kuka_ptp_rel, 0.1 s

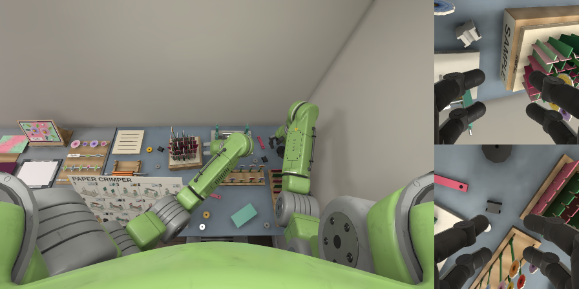R joints 13 -14 49 70 130 134 -96, 461 -282 169, 0 1 -100, -83 -56 0, 32, tips 18 -24 147, 18 24 146, -18 24 146, -18 -23 146. L joints -43 -8 38 69 105 122 91, 461 25 157, 35 40 -85, -16 92 37, 41, tips 18 28 146, 18 -29 146, -18 -29 146, -18 29 147. Torso joints 848. Base. Head 0 62. Camera 97 -1 895, 47 0 -88, 0 -100 0

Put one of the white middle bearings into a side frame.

R: GRIP(32.6)
L: PTP_REL {A1 0.93, A2 -2.87, A3 -0.81, A4 4.13, A5 0.34, A6 2.00, A7 8.57}
